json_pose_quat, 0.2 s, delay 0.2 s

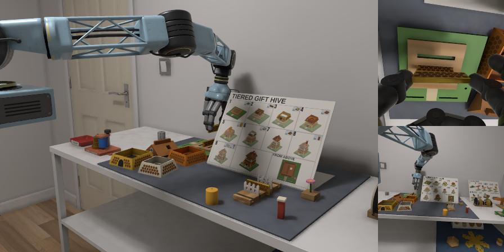R 922 -47 127, -10 9 -99, -99 -3 10, 74, tips 0 -49 176, 30 71 178, 0 48 180, -30 -25 119. Camera -246 -942 443, 73 65 -22, 66 -75 -2
{"arm": {"position": [0.922, -0.047, 0.127], "rotation": [0.000, 0.716, -0.695, -0.068], "gripper": 0.074, "thumb": [0.000, -0.049, 0.176], "index": [0.030, 0.071, 0.178], "middle": [0.000, 0.048, 0.180], "ring": [-0.030, -0.025, 0.119]}}

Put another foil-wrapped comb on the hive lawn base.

{"arm": {"position": [0.922, -0.047, 0.078], "rotation": [-0.007, 0.701, -0.710, -0.065], "gripper": 0.059, "thumb": [0.000, -0.034, 0.174], "middle": [0.000, 0.028, 0.177], "ring": [-0.030, -0.025, 0.120]}}
